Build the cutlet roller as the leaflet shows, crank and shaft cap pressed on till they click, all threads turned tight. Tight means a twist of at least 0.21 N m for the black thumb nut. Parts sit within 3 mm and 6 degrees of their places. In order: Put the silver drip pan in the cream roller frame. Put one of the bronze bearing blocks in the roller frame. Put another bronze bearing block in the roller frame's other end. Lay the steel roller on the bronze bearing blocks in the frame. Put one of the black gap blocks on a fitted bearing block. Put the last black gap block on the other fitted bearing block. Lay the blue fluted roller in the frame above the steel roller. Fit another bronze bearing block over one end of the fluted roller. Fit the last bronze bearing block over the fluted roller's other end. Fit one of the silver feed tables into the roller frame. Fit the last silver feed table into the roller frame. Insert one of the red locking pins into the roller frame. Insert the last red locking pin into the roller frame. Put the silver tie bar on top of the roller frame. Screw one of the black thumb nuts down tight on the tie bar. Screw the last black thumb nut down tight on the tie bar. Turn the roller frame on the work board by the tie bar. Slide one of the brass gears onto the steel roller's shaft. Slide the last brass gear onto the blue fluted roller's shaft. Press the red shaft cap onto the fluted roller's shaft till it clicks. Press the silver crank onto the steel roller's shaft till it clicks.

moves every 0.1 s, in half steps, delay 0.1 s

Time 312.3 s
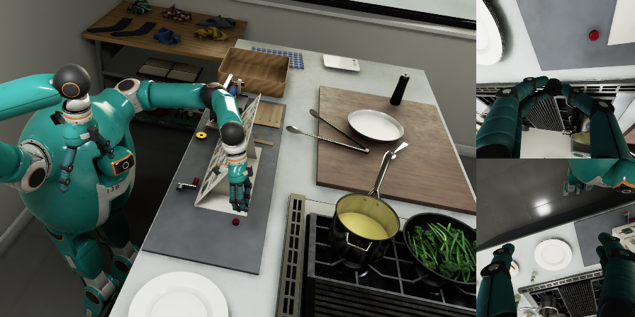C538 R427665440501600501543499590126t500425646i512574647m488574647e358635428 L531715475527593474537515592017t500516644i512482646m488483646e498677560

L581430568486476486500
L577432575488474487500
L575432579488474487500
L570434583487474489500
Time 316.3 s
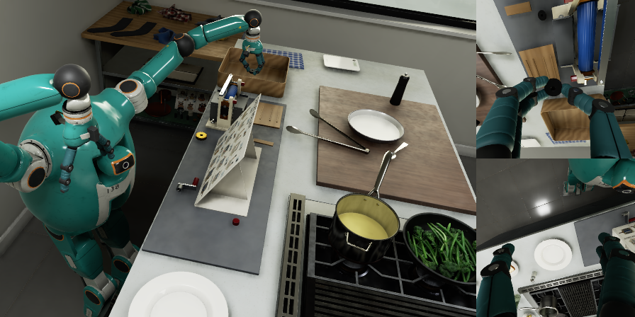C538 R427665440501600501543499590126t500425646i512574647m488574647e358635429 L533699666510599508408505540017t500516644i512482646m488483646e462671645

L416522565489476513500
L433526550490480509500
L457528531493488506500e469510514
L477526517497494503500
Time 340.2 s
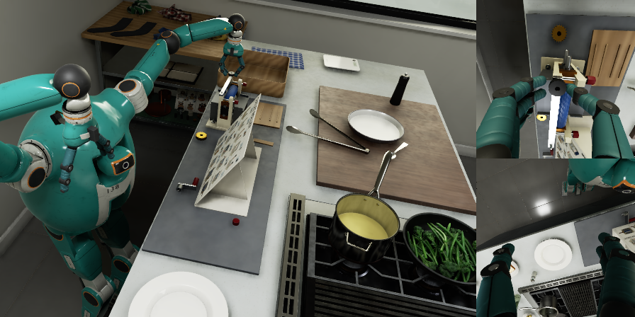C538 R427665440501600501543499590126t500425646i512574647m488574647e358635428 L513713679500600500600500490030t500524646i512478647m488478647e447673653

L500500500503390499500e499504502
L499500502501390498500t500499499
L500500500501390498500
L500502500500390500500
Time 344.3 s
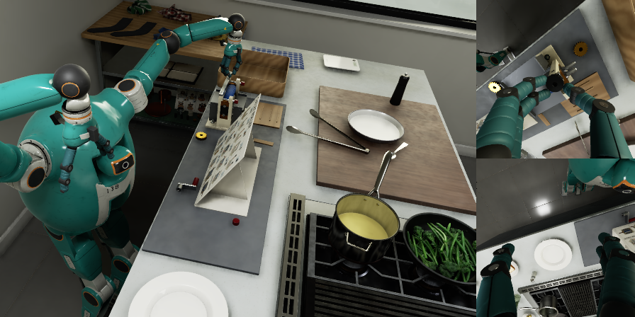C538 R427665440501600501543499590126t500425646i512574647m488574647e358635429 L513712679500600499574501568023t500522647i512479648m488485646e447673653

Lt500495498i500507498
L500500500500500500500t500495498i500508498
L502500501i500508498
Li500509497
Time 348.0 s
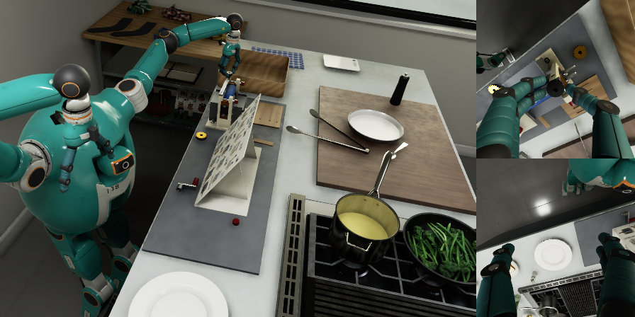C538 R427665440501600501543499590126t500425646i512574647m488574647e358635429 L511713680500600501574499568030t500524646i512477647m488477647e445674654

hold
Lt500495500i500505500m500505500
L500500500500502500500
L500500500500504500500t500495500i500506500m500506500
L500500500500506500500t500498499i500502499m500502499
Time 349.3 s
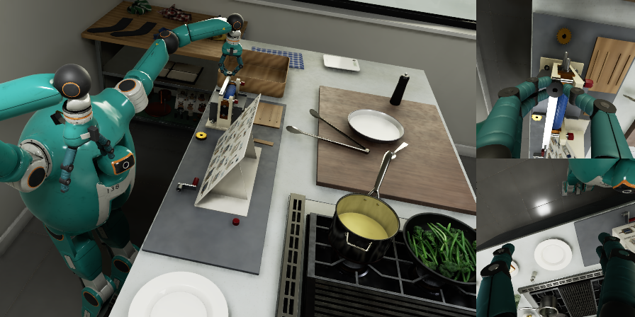C538 R427665440501600501543499590126t500425646i512574647m488574647e357635429 L512713680500600500598500481016t500518644i512486645m488484646e445674654

L496498500499608502500
L496498500500608500500
L496498500500610500500
L495498502499608502500e502506501
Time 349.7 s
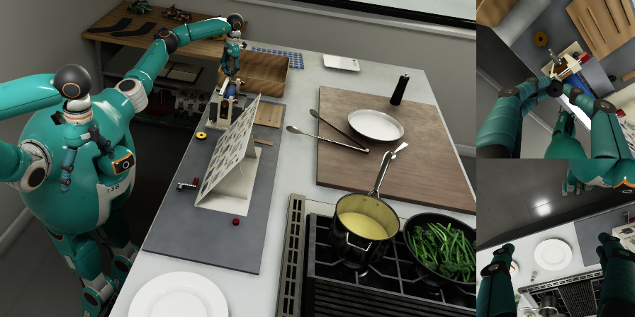C538 R427665440501600501543499590126t500425646i512574647m488574647e357634429 L512713680501600500554500416016t500518644i512486645m488484646e445674654

L497498503499608502500
L497498503499610502500
L497498503499610502500
L496498505500608500500t500480491i500512495m500515494
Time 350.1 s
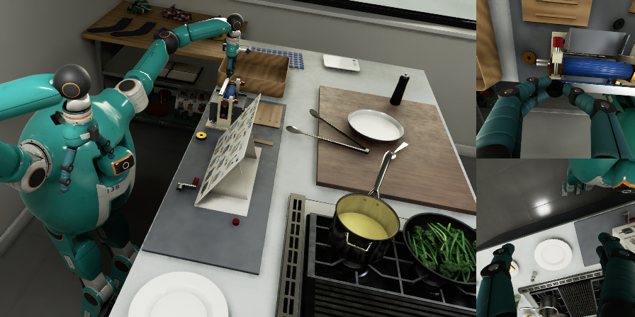C538 R427665440501600501543499590126t500425646i512574647m488574647e358635428 L512713680500600500475500403016t500518644i512486645m488484646e445674654

L496498505500608500500e499508504
L496498505502600501500
L498498506502564501500
hold
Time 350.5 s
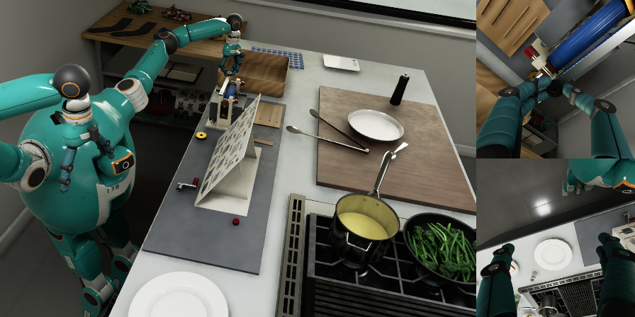C538 R427665440501600501543499590126t500425646i512574647m488574647e357634429 L512713680501600500416501446016t500518644i512486645m488484646e444675654

hold
L498498506500498500500
Lt500485494i500509497m500511496
Lt500495498i500503499m500504499
L498498506500496500500t500501500i500499500m500499500
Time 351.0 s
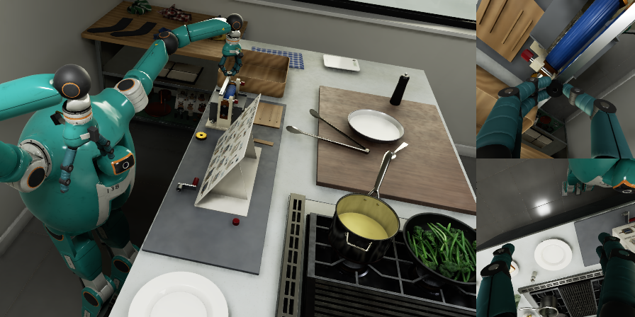C538 R427665440501600501543499590126t500425646i512574647m488574647e357634429 L512713680500600500414500450017t500518645i512486645m488484646e444675654

L499498504500490500500t500502500i500498500m500498500
L499498504502480501500t500503500i500497500m500497500
L499498504502448501500
L499500504501412498500i500498500
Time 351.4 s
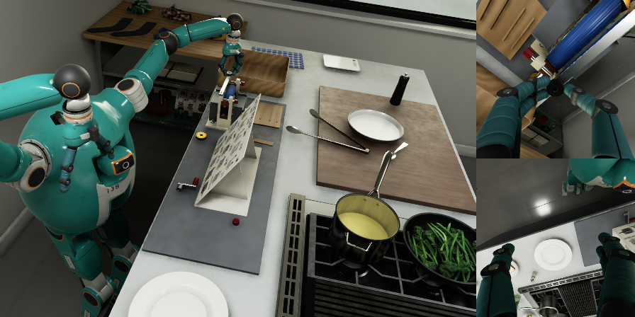C538 R427665440501600501543499590126t500425646i512574647m488574647e357634429 L512713680500600500417500444022t500521645i512483646m488481646e445675654

L499500502501396498500
L500500500501394498500
L501500498501394498500e499506502
L500500500501394498500
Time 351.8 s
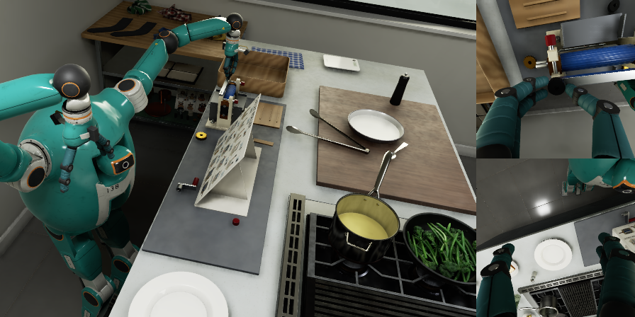C538 R427665440501600501543499590126t500425646i512574647m488574647e357634429 L511713680500600500474500403025t500523645i512481646m488480646e445674654

L500500500501396498500
L500500500501394498500
L500500500501394498500
L500500500500394500500
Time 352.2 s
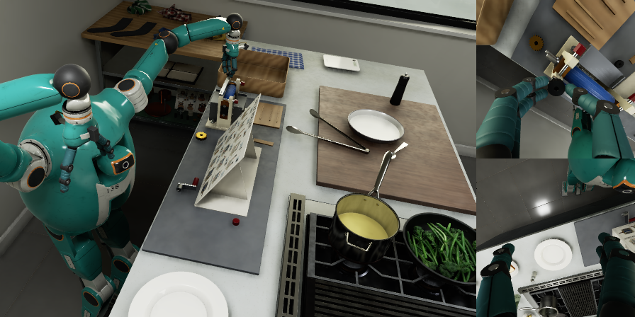C538 R427665440501600501543499590126t500425646i512574647m488574647e357634429 L511713680500600500550500413026t500523645i512481646m488480646e444674654

L500500500500394500500
L499500502501394498500e502504501
L499500502501394498500
L500500500501394498500
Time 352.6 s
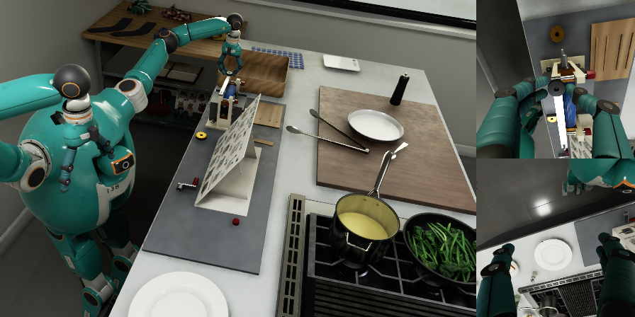C538 R427665440501600501543499590126t500425646i512574647m488574647e358635429 L511713680500600500597500475026t500523645i512481646m488480646e445674654

L500500500501394498500
L500500500501394498500
L500500500500394500500i500498500m500498500e502504501
L500500500500396500500i500497500
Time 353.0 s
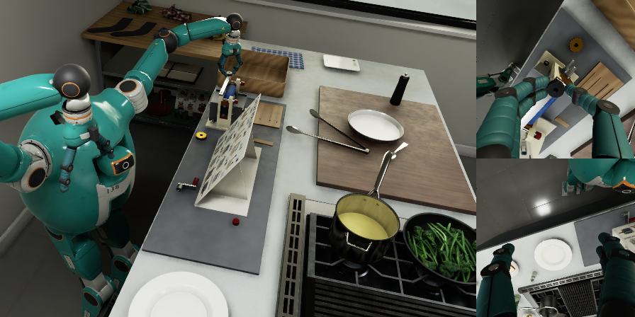C538 R427665440501600501543499590126t500425646i512574647m488574647e358635428 L511713680501600500586499551025t500523645i512481646m488480646e444673654

L503500499501394498500t500501500i500497501m500498500
L500502500501394498500i500497501
L500500500501394498500m500499500
L500500500500396500500
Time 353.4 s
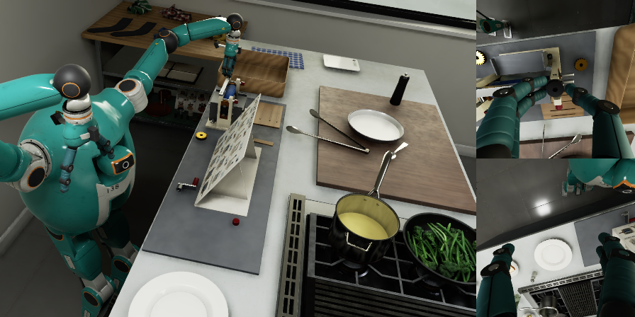C538 R427665440501600501543499590126t500425646i512574647m488574647e358634429 L511713680500600500524500597029t500524645i512478646m488478646e444673654

L500500500500394500500e503502499
L500500500501394498500
L500500500501394498500
L500500500501402498500
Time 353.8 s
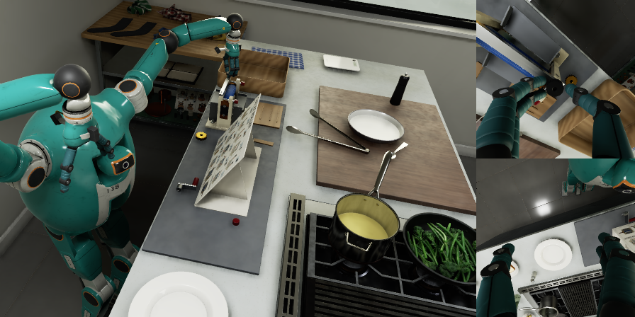C538 R427665440501600501543499590126t500425646i512574647m488574647e358635429 L512713680500600500448500586030t500524645i512477647m488477646e444673654

L500500500500438500500
L500500500500478500500
L500500500
L500500500500500500500
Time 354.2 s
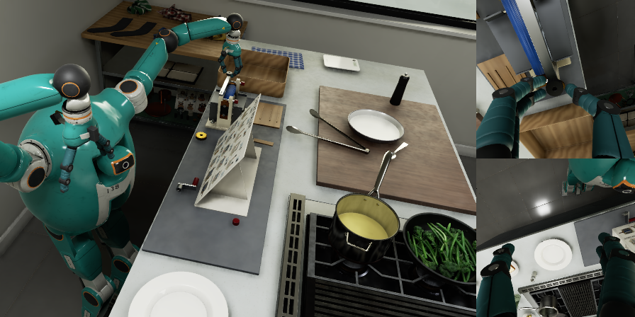C538 R427665440501600501543499590126t500425646i512574647m488574647e358635429 L512713680500600500415500552030t500524645i512477647m488477646e444672654

Lt500497500i500504500m500504500
Lt500496500i500505500m500505500
L500500500500502500500i500505500
L500500500500504500500t500496500i500504500m500504500
L500500500500506500500t500496499i500503499m500503499
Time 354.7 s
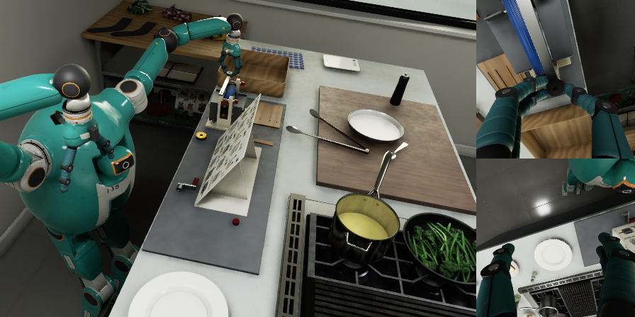C538 R427665440501600501543499590126t500425646i512574647m488574647e358635429 L512713680500600500415500553023t500521645i512481647m488481646e444672654

L500500500500512500500t500485494i500511496m500511496
L500500500500522500500t500475488i500519492m500519492e501508503
L500500500500556500500t500475488i500520492m500519492
L500498500499588502500t500475488i500520492m500520492
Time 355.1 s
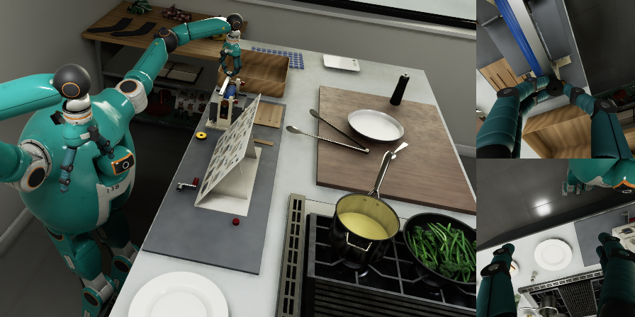C538 R427665440501600501543499590126t500425646i512574647m488574647e358635429 L511713680500600500420500560018t500518644i512483646m488483646e444673654

L500498500499604502500
L498498499499600502500t500476489
L498498499500564500500t500477489i500519492m500519492
hold
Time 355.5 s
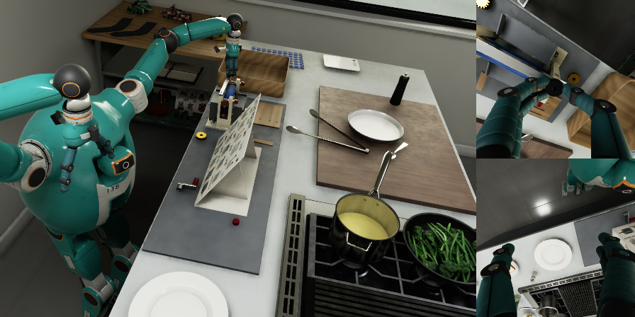C538 R427665440501600501543499590126t500425646i512574647m488574647e358635429 L512713680500600500478500598017t500518644i512484646m488483646e445673654

Li500518493
Lt500478490m500518493
L498498499500506500500i500517493
L498498499500534500500
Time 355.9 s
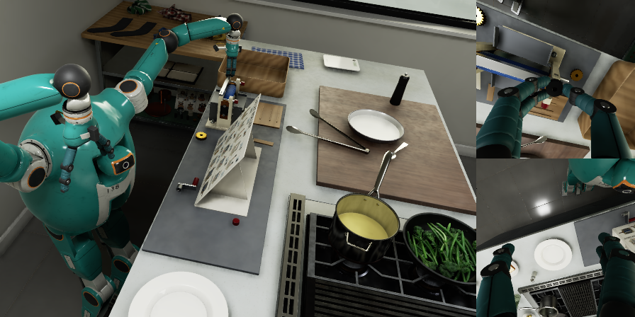C538 R427665440501600501543499590126t500425646i512574647m488574647e358635429 L512713680501600500488500599017t500518644i512484646m488483646e444673654

L498498499499562502500e502506501
L498498499499578502500
L498498499500580500500
L498498499502582501500
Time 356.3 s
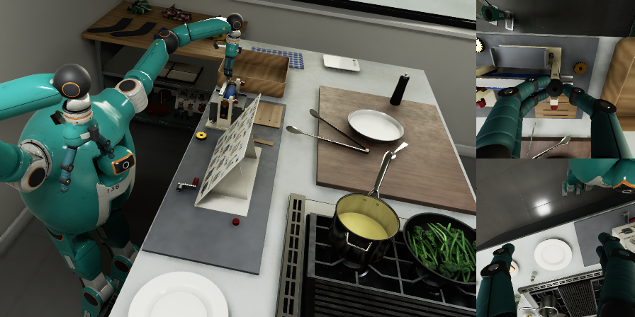C538 R427665440501600501543499590126t500425646i512574647m488574647e357635429 L512713680500600500526500597018t500518644i512484646m488483646e445673654

L498498499501576503500
L498498499499548502500
hold
L496498500
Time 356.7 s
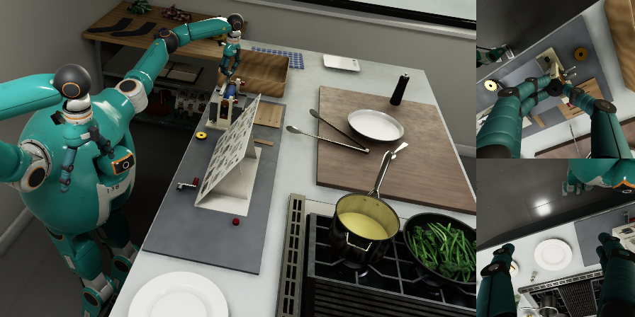C538 R427665440501600501543499590126t500425646i512574647m488574647e358635429 L512713680500600500569500572018t500518644i512484646m488484646e445673654

hold
L496498500500506500500
L496498500500534500500
L497498501500564500500e499506502
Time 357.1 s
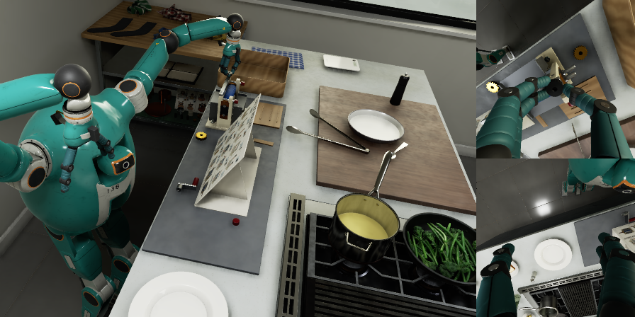C538 R427665440501600501543499590126t500425646i512574647m488574647e358635429 L512713680500600500571500570018t500518645i512484646m488484646e445673654

L497498501500576500500
L496498500499580502500
L495498502501582503500t500479491i500517493m500516494
L497498503502576501500
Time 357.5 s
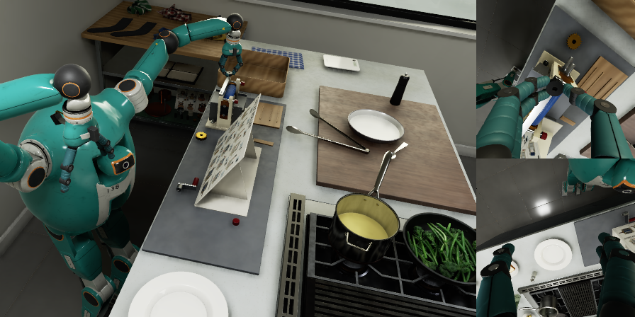C538 R427665440501600501543499590126t500425646i512574647m488574647e357635429 L512713680501600500597500526018t500519645i512483646m488485646e445674654

L496498505500548500500m500513495
L498498506500518500500t500480491m500512495
L498498506t500481491i500517493m500510495
Lt500481492m500510496
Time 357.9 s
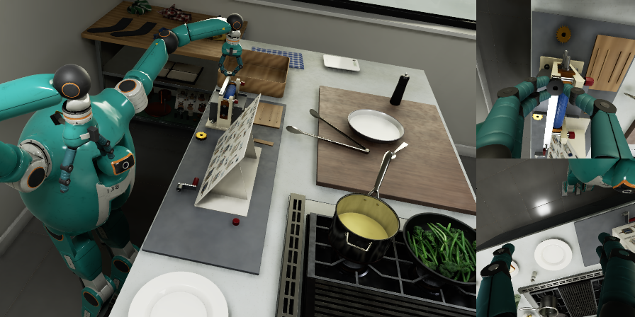C538 R427665440501600501543499590126t500425646i512574647m488574647e357635429 L512713680500600500599500490017t500518645i512483646m488487646e445673654

L498498506500506500500i500516494
L498498506500528500500
L498498506500550500500t500482492
L498498506500560500500m500509496e502504501
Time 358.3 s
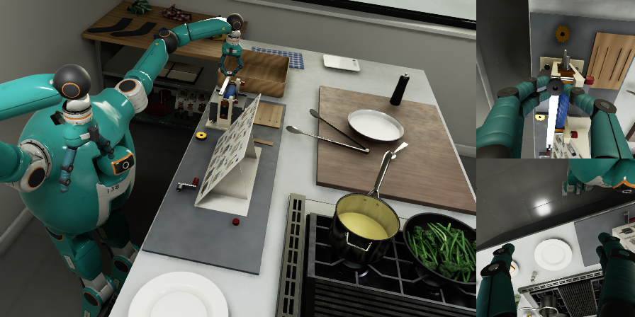C538 R427665440501600501543499590126t500425646i512574647m488574647e357635429 L512713680500600500598500481017t500518645i512483646m488486646e445673654

L498498506500560500500
L498498506502540501500
hold
hold
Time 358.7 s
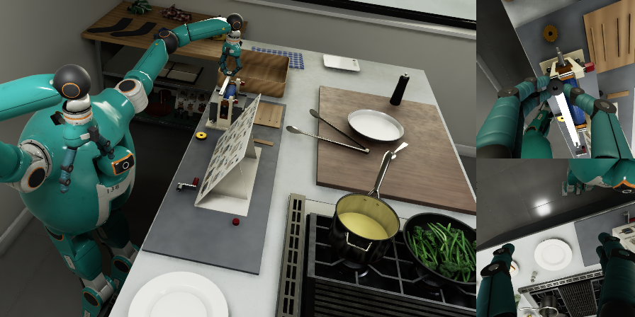C538 R427665440501600501543499590126t500425646i512574647m488574647e358635429 L512713680500600500585500447016t500518645i512483646m488487645e445674654

L498498506500524500500
L498498506500542500500
L500498506500532500500
hold
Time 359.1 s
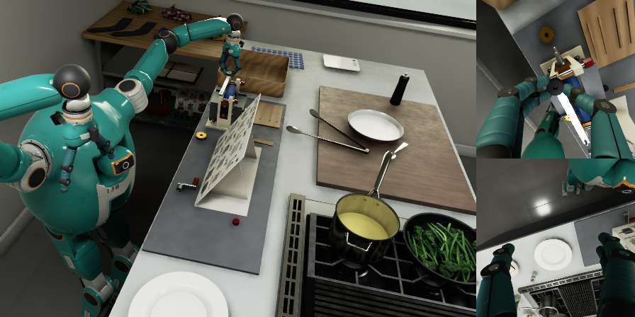C538 R427665440501600501543499590126t500425646i512574647m488574647e358635429 L511713680500600500575500434016t500518645i512483646m488487645e444674654

Lt500483493i500515494m500507497
hold
L500498506500508500500
L500498506500536500500
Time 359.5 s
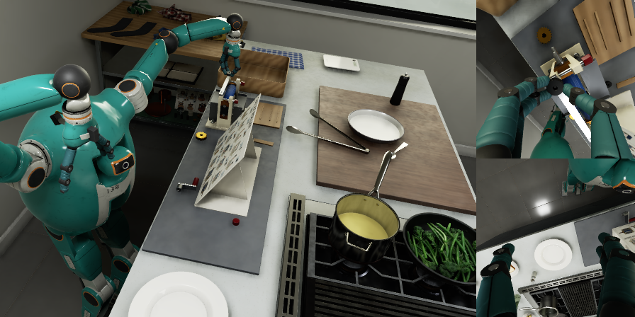C538 R427665440501600501543499590126t500425646i512574647m488574647e358635429 L511713680500600500572500431016t500519645i512483646m488487645e445674654

L500498506502560501500
L500498506502546501500
L500498506501520498500
hold
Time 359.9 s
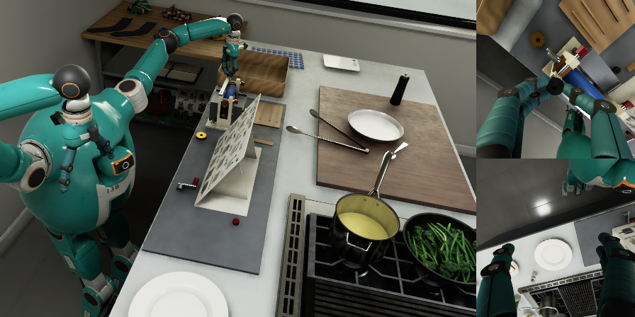C538 R427665440501600501543499590126t500425646i512574647m488574647e358635429 L511713680500600500550500413017t500519645i512483646m488488645e445673654

Lm500505498
Lt500486495i500512496m500504499
Lt500495499i500504499m500501500
Lt500501500i500499500m500499500
Lt500502500i500498500m500497500
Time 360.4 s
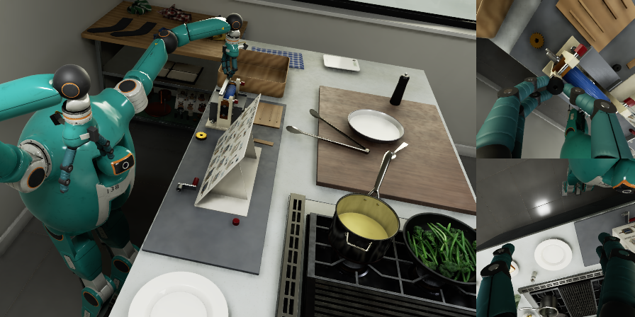C538 R427665440501600501543499590126t500425646i512574647m488574647e358635429 L511713680500600500548500412017t500520645i512483647m488488646e444673654

Lt500502500i500497500m500496500
Lt500503499i500496500m500495500
Lt500503500i500495500m500490501
Lt500503500m500490501
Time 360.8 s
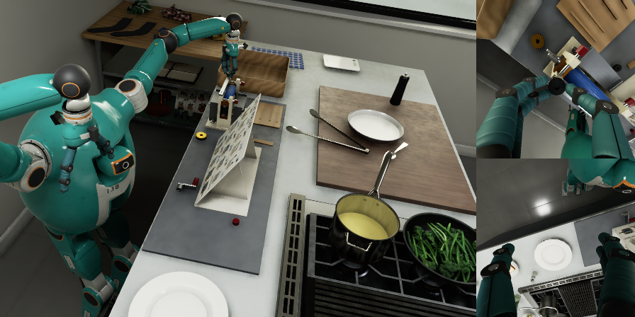C538 R427665440501600501543499590126t500425646i512574647m488574647e358635429 L511712680501600500547500412025t500524646i512480647m488485646e444673654

Lt500501500m500494501
Lt500499500
hold
L500496500t500499500
L500490500
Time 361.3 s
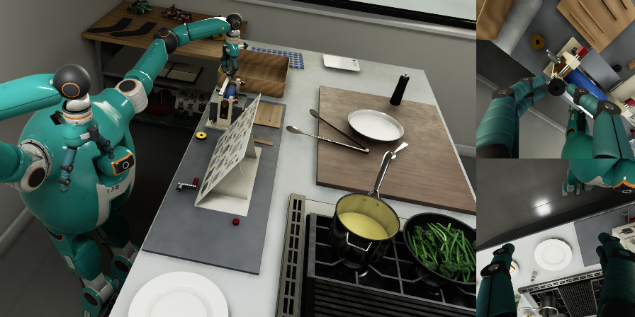C538 R427665440501600501543499590126t500425646i512574647m488574647e358635429 L511712680501600500547500412032t500525645i512476647m488476647e444673654

L500480500
L500470500
L501470498
L500478500
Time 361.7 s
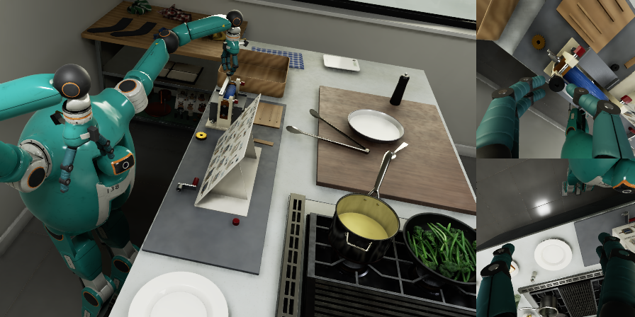C538 R427665440501600501543499590126t500425646i512574647m488574647e358635429 L511708680501600500547500412032t500525645i512476647m488476647e446673653

L500488500
L500494500
hold
hold
